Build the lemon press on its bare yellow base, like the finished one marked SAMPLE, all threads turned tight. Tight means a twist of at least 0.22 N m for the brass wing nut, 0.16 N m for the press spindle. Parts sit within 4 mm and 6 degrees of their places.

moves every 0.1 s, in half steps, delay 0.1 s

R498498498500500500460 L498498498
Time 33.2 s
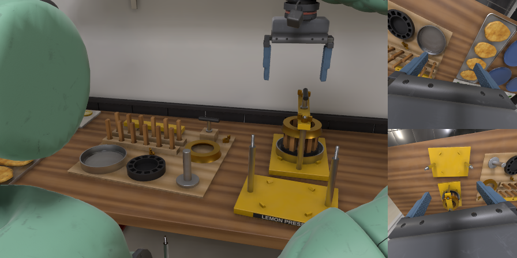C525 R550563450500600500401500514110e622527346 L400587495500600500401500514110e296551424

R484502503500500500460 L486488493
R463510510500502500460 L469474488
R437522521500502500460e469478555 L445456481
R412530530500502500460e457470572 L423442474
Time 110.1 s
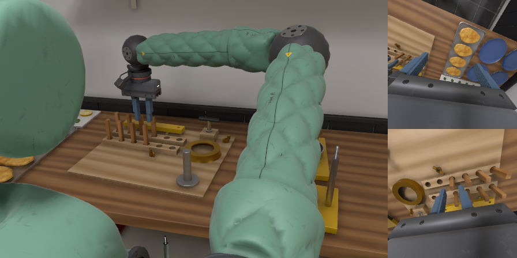C525 R455616517500600500406500534030e548544431 L373567486500600500401500514110e281549408

hold
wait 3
R504496496
hold
hold
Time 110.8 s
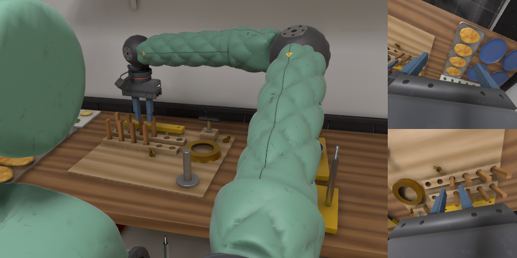C525 R455616517500600500406500534030e548544431 L373567486500600500401500514110e281549408

hold
R502512498
R502528500500498500500
R502528500
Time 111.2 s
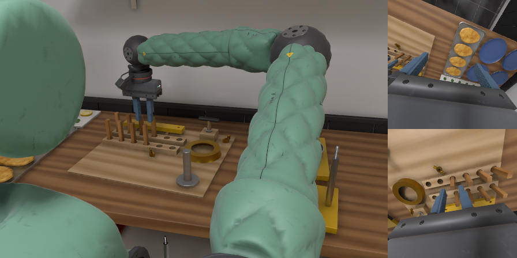C525 R455617517500600500406500534030e549545431 L373567486500600500401500514110e281549408

R502516498
R500506496
R500502496
hold
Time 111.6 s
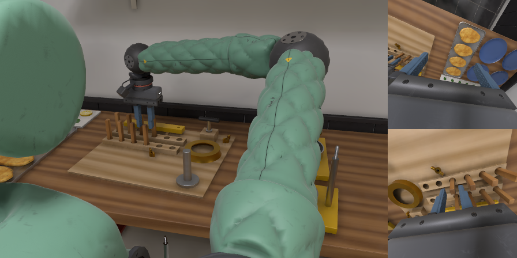C525 R455622517500600500406500533030e548547432 L373567486500600500401500514110e281549408

R502498496500500500470
hold
R502496498
hold
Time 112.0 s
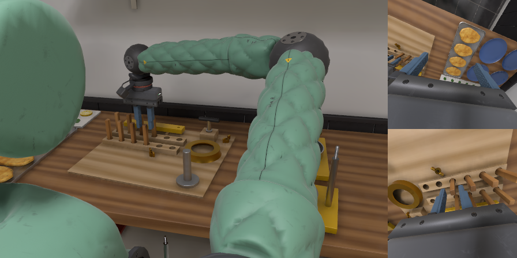C525 R455622517500600500406500533012e548548432 L373567486500600500401500514110e281549408

hold
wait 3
R502472496e484494503
R506448494500502500500
R519440485502508500500
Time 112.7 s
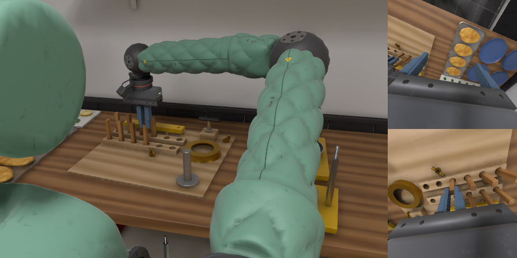C525 R455621517500600500406500533011e548546431 L373567486500600500401500514110e281550408

R537450472500516500500
R562460455500526500500
R579474442500534500500
R587480436500538502500e574482455
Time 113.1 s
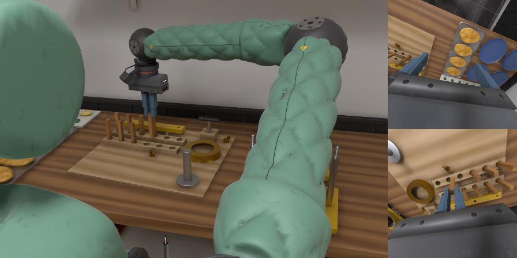C525 R463610511500600500410500544011e557539425 L373567486500600500401500514110e282549408

R587478436498540502500e570480451
R585478436498538500500
R585480434498538498500
R587478434500538500500
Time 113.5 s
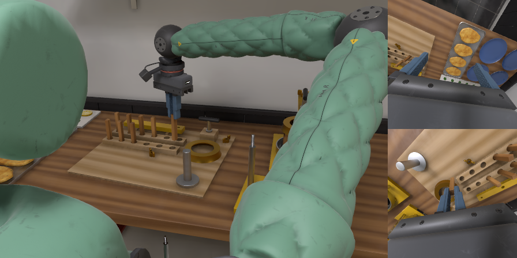C525 R484605496500600500429500571011e580533409 L373567486500600500401500514110e281550408

R589480436500538500500e567490439
R589478436498540500500e563490437
R587478434498538500500e559494437
R587480434500538500500e559500433
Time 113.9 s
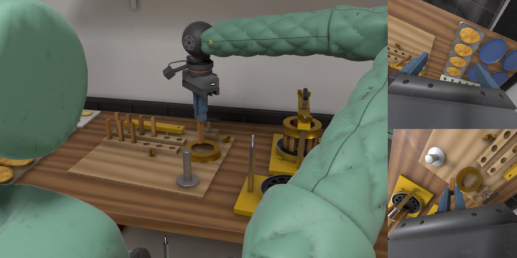C525 R504601482500600500453500588011e597530392 L373567486500600500401500514110e281550408

R585480436500538500500e557504431
R587480436498540500500e555506429
R587478434498540500500e554508426
R583480432500538500500e552512424
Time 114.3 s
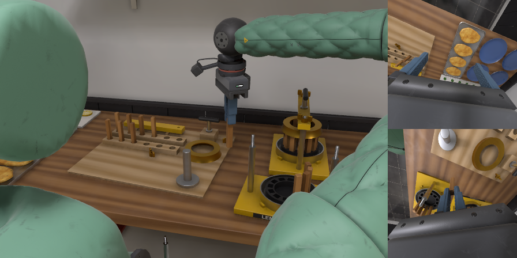C525 R520598470500600500478500598011e607530378 L373567486500600500401500514110e281550408

R578480428500536500500
R570480417498538500500
R562480409498540500500
R552486406500538498500e540524418
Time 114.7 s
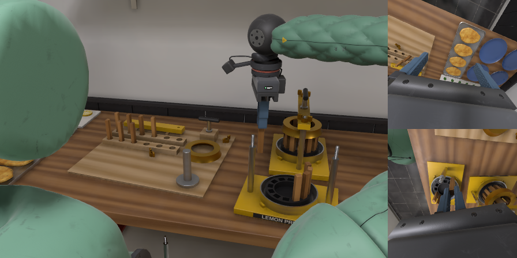C525 R539594452499600500511500599011e623535353 L373567486500600500401500514110e281550408

R542500410500536498500e534526426
R529526429498526500500e526534449
R520552453498514500500e519538471
R509564474498506500500e510530494
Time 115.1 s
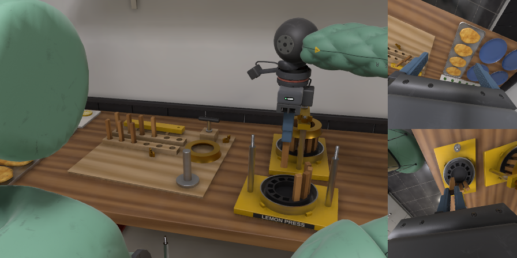C525 R547595436500600501532499595011e629541340 L373567485500600500401500514110e281550408

R502562490500502500500e506522506
R500546496
R498526496
R498510496
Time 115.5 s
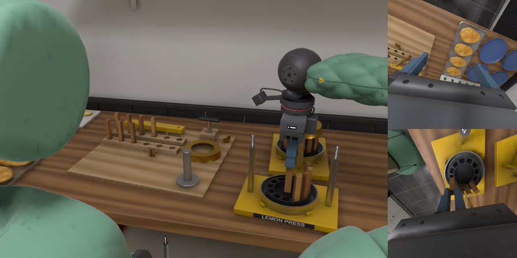C525 R549609433500600500535500594011e632547338 L374567486500600500401500514110e281550408

R500504498
R500502500
hold
hold
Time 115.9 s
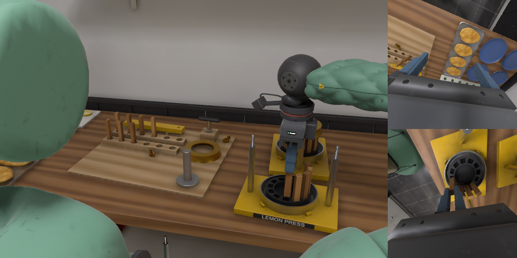C525 R549611433500600500535500594011e632548338 L374567486500600500401500514110e281550408

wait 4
R498498498
hold
R498498498
hold
hold
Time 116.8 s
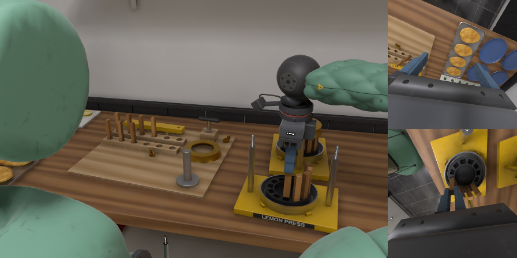C525 R548611433500600500535500594011e632548338 L374567486500600500401500514110e281550408

R500498498
R498502498
R498506496
R500508496
R500508498
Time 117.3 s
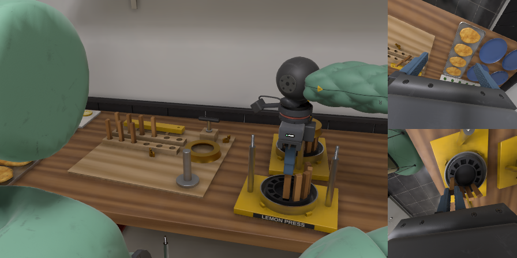C525 R548612433500600500535500594011e632548338 L374567486500600500401500514110e281550408

R500508498
R500508498
R500508498
R498508498e499508514
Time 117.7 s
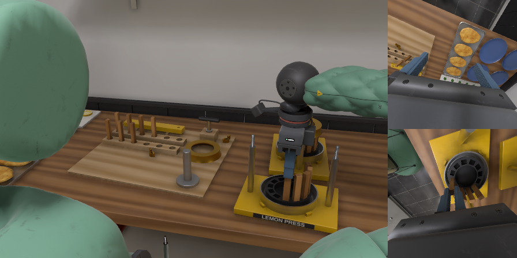C525 R548615433500600500535500594011e632549338 L374567486500600500401500514110e281550408

R498508498e501516514
R500508498e501518514
hold
hold
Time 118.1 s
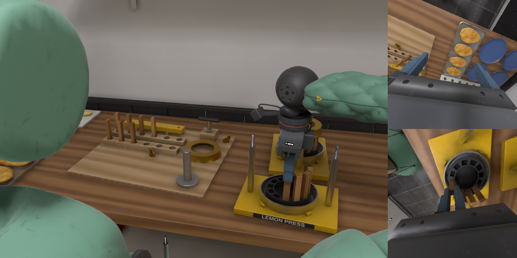C525 R548617433500600500535500594011e633552339 L374567486500600500401500514110e281550408

hold
R498498498500500500510
R498498498500500500509
hold
hold
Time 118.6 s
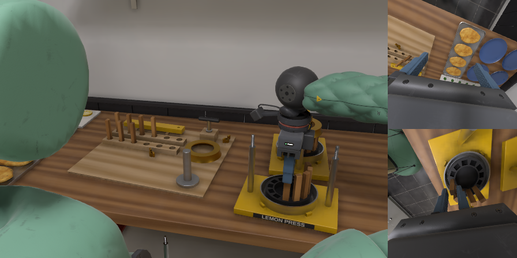C525 R548617433500600500535500594020e633552339 L374567486500600500401500514110e281550408

hold
hold
R500496498
R500482498
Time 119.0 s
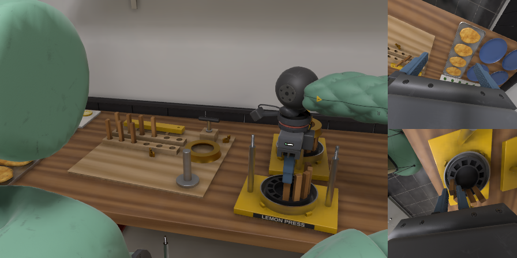C525 R548617433500600500535500594020e633552339 L374567486500600500401500514110e281550408

R500458498
R500430498
R498402498e490466506
R492396506500498500510e483454515
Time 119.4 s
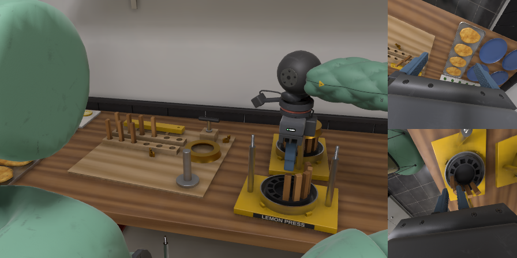C525 R548606433500600500535500594020e632551338 L374567486500600500401500514110e281550408

R479414519500494500500e478452533
R466442536500486500500
R451470552500474500500
R441494565500466500500
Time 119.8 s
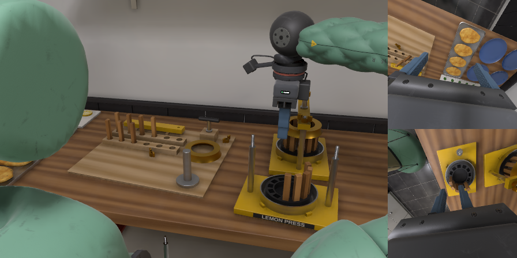C525 R541590441500600500524500597030e626539347 L373567486500600500401500514110e281550408

R434508573500462500500e449466602
R430512575500462500500e443468603
R430514575502464500500
R430516575502464500500
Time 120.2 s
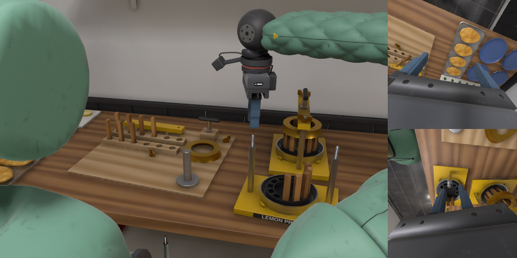C525 R526592458500600500496500600030e615532368 L373567486500600500401500514110e281550408

R430516575502464500500
R430516577502464500500e433498599
R430516579500462500500e429500597
R432516577500462500500e428508593
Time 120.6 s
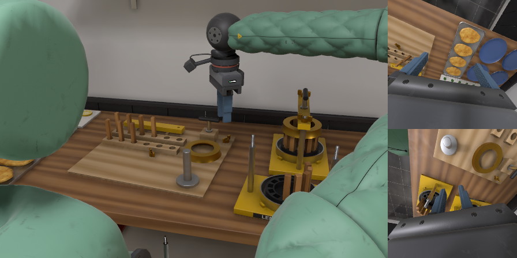C525 R510596475500600499468501595030e601531388 L373567486500600500401500514110e281550408

R432516575502464500500e428516589
R432514575502464502500e426520587
R432514577502462502500e420522586
R432514577502464500500
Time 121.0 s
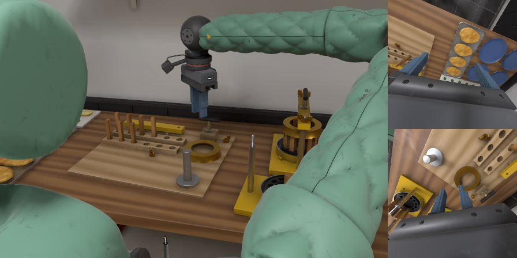C525 R494600493500600499442501582030e586533405 L373567486500600500401500514110e281550408

R432516577502464500500
R432516579502462500500
R432514577502462500500
R430514577502462500500e399532569
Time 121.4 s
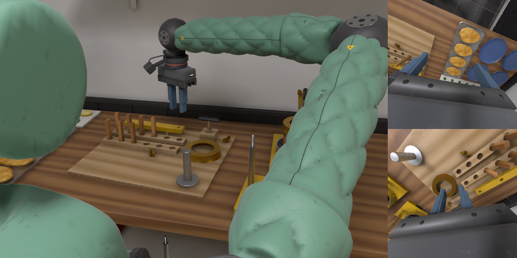C525 R478604510500600500422500562030e568539420 L373567486500600500401500514110e281550408

R432516577502464500500
R436514573502466500500
R445516563502468500500
R460522548502474500500
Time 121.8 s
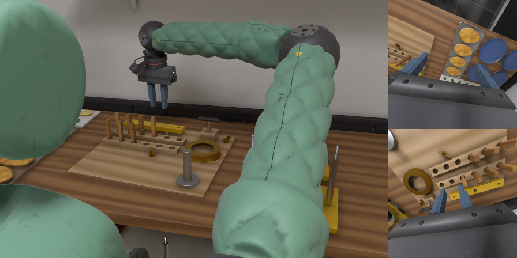C525 R465608525500600499409500542030e552544429 L373567486500600500401500514110e281550408

R479532527502486500500
R493530512
R500520502
R500508498
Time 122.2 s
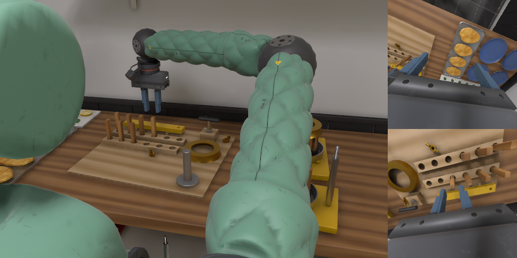C525 R460615531500600500406500533030e543550434 L373567486500600500401500514110e282549408

R502502496
hold
R502498498
hold
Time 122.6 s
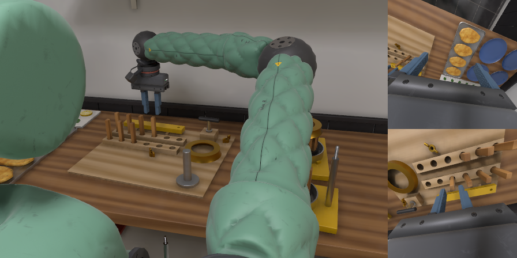C525 R460616531500600500406500533030e543550434 L373567486500600500401500514110e281550408

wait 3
R502496496
R504496496
hold
hold
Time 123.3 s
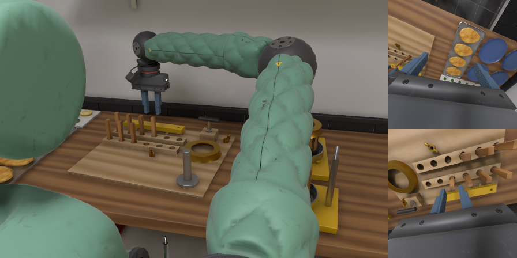C525 R460616531500600500406500533030e543550434 L373567486500600500401500514110e281550408

hold
R502512498
R502528498
R502528498
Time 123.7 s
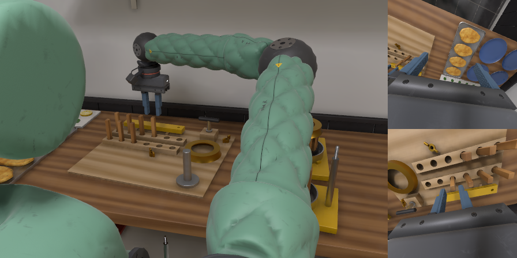C525 R460618531500600500406500533030e544551434 L373567486500600500401500514110e281550408

R502518498
R502508498e482514509
hold
hold
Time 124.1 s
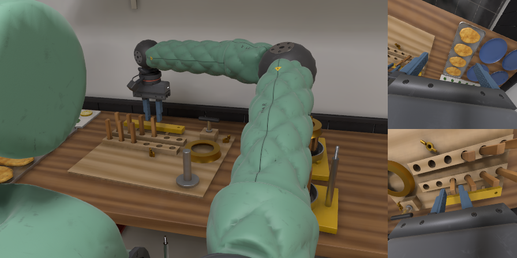C525 R460622531500600500406500533030e544553435 L373567486500600500401500514110e281549408

hold
R500498498500500500470
hold
hold
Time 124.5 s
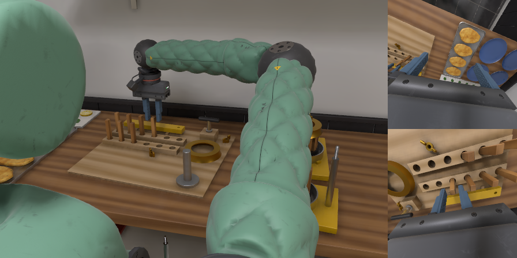C525 R460622531500600500406500533012e543553435 L373567486500600500401500514110e281550408

hold
R502496496
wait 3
R502472498
R506448494500502500500
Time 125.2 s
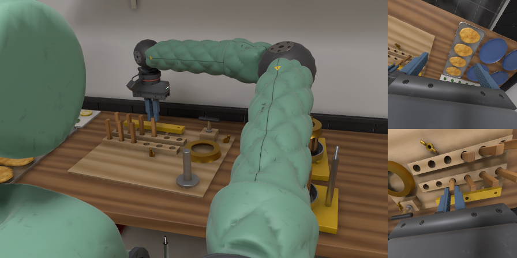C525 R460622531500600500406500533011e543552435 L373567486500600500401500514110e281550408

R517440483500510500500
R534450468500520502500
R556462449500534502500
R571476433498546500500e568480465
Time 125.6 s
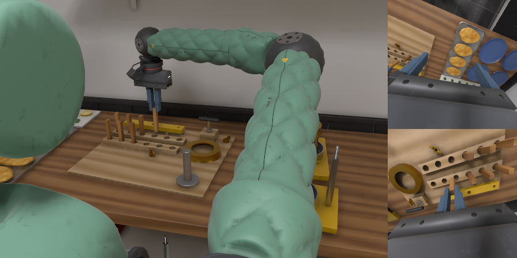C525 R464612528500600501409500541011e548547432 L373567486500600500401500514110e281549408

R580480428498550500500e572474457
R578482426500550500500
R578482426500550500500
R580480426498552500500
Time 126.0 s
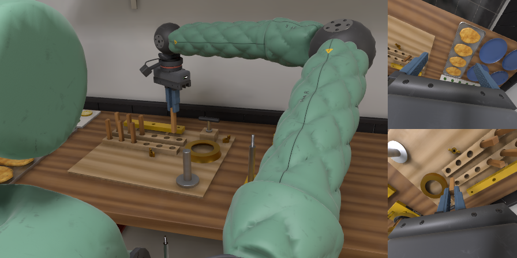C525 R480608513500600501429500570011e567540420 L373567486500600500401500514110e281550408

R580480426498552500500e567484447
R580480426498552500500e565482441
R580480426500550500500e565488439
R580482428500550500500e563494439
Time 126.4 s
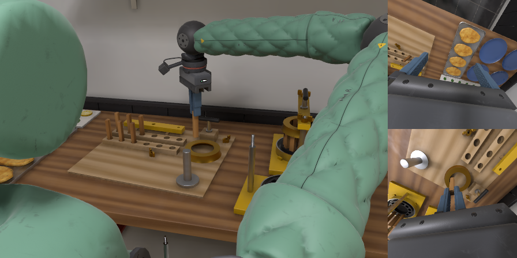C525 R500603495500600500466500594011e589534402 L373567486500600500401500514110e281550408

R580480428498550500500e559492437
R578482428498550500500e555494435
R578482426500550500500e555500431
R580480424500550500500e556504427
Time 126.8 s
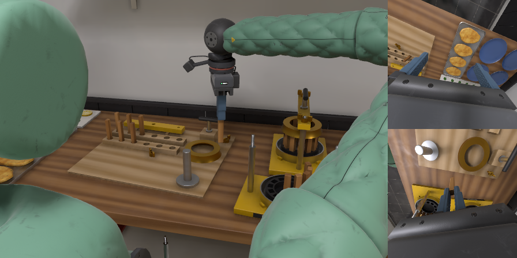C525 R517600480500600500505500600011e604531384 L373567486500600500401500514110e281550408

R576480425498550500500e551504428
R570482421498550500500e548506426
R562482413500550500500e548510420
R552482406500550500500e544514420
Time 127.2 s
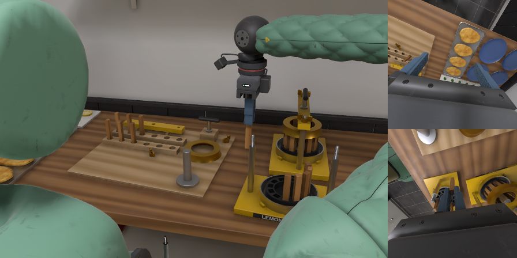C525 R531596465500600500538500593011e614532369 L373567486500600500401500514110e281550408

R543486404498550500500e540516424
R535496404498548500500e535522428
R526520419498538500500e531528443
R517542443500526500500
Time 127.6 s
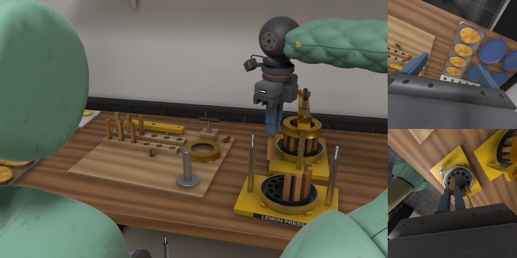C525 R541595445500600500569500572011e625536349 L373567486500600500401500514110e281550408

R510558468
R503560486
R500544494
R500524498500500500500
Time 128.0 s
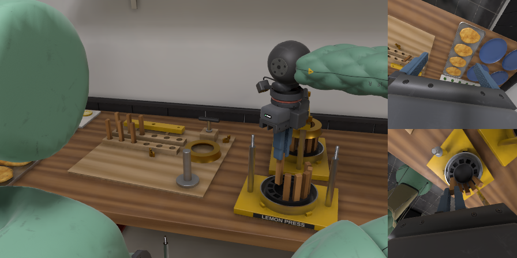C525 R544608437500600500577500564011e629544343 L374567486500600500401500514110e281550408

R498512496
R498506496e493494514
R500502498
hold
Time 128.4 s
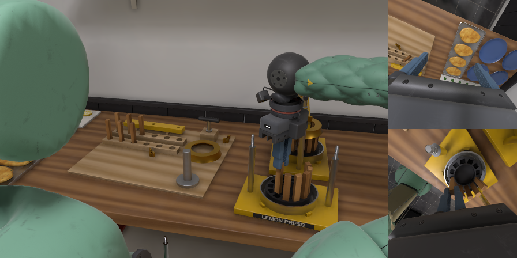C525 R544611436500600500577500564011e629544343 L374567486500600500401500514110e281550408

hold
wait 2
R498498498
R496498498
hold
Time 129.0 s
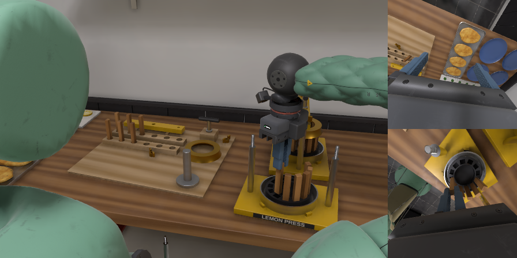C525 R544611437500600500577500564011e629544344 L374567486500600500401500514110e281550408

hold
R500498498
hold
R500500498
R500504496
R498506494
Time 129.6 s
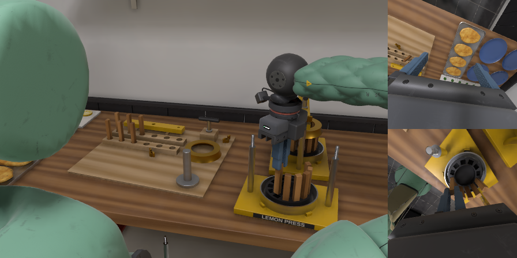C525 R543611437500600500577500564011e629544344 L373567486500600500401500514110e281550408

R498508496
R500508498
R500508498
R500508498
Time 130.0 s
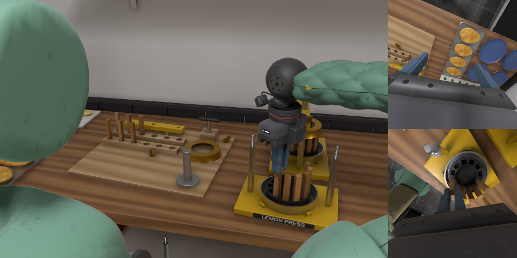C525 R543614436500600500577500564011e629545344 L373567486500600500401500514110e281550408

R500508498
R500510498
R500510498
R500506498
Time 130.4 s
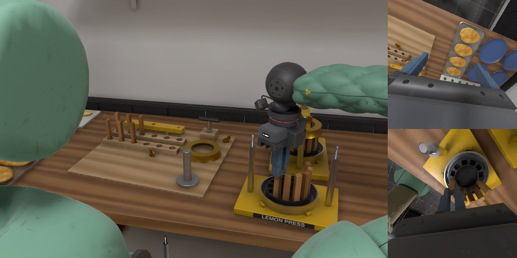C525 R543616436500600500577500564011e629546345 L373567486500600500401500514110e281550408

hold
hold
hold
R500498498500500500510
R500498498500500500509
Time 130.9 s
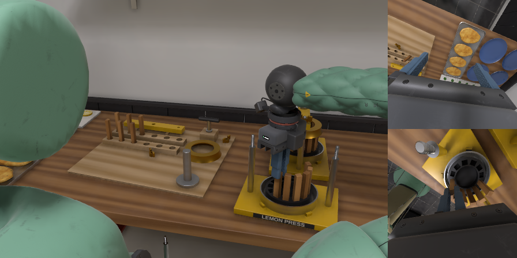C525 R543617436500600500577500564011e629546345 L373567486500600500401500514110e281550408

hold
hold
hold
hold
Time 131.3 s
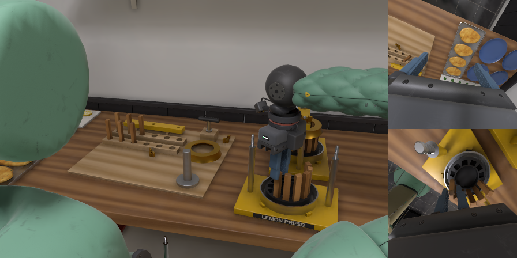C525 R543617436500600500577500564020e629546345 L374567486500600500401500514110e281550408

hold
hold
hold
hold
